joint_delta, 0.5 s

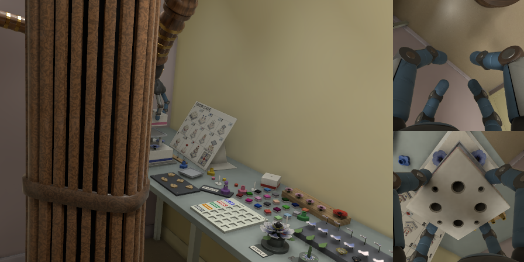R joints -46 37 38 66 -21 -96 -33, 709 54 244, 0 0 -100, 71 71 0, 120, tips 0 -71 179, 70 1 179, 0 69 178, -69 0 179. L joints 98 74 -124 133 54 -78 89, 373 415 322, 0 0 -100, -71 -71 0, 60, tips 0 40 179, 40 0 179, 0 -40 179, -39 0 179. Torso joints 706. Base. Camera -1239 -504 709, 95 16 -25, 19 -98 10

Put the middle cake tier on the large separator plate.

R510498496449504549513485t500527495i461501491m500461490r539501491 L500500500500500500500501t500500500i500500500m500499500r499500500 B500500500
